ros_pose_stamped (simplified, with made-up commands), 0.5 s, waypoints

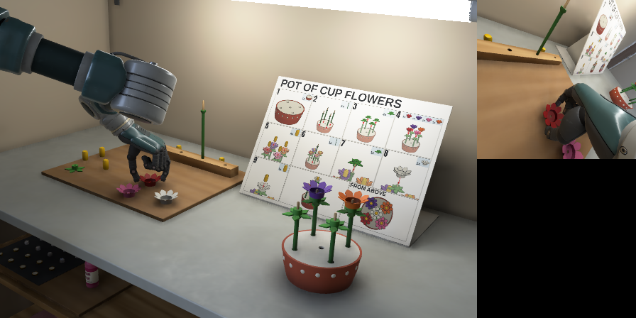R 459 -344 31, 0 -2 -100, 37 -93 2, 31, tips 15 15 124, 15 77 125, 6 44 72, -10 40 65, -22 39 59. Base. Camera -699 -898 543, 90 26 -34, 29 -96 3
pose: {position: {x: 0.4591, y: -0.3436, z: 0.0306}, orientation: {x: 0.982, y: 0.188, z: -0.002, w: 0.012}}
gripper: {position: 0.0307}
thumb: {thumb_x: 0.0152, thumb_y: 0.0147, thumb_z: 0.1243}
index: {index_x: 0.0148, index_y: 0.0772, index_z: 0.1250}
middle: {middle_x: 0.0061, middle_y: 0.0436, middle_z: 0.0724}
ring: {ring_x: -0.0095, ring_y: 0.0403, ring_z: 0.0649}
little: {little_x: -0.0216, little_y: 0.0390, little_z: 0.0585}
base: {forward: 0.0000, left: 0.0000, turn_left: 0.000}

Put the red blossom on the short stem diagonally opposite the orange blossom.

pose: {position: {x: 0.4304, y: -0.3849, z: 0.0730}, orientation: {x: 0.989, y: 0.150, z: -0.003, w: 0.011}}
gripper: {position: 0.0295}
thumb: {thumb_x: 0.0151, thumb_y: 0.0156, thumb_z: 0.1243}
index: {index_x: 0.0157, index_y: 0.0771, index_z: 0.1249}
middle: {middle_x: 0.0061, middle_y: 0.0436, middle_z: 0.0722}
ring: {ring_x: -0.0096, ring_y: 0.0403, ring_z: 0.0653}
little: {little_x: -0.0215, little_y: 0.0390, little_z: 0.0584}
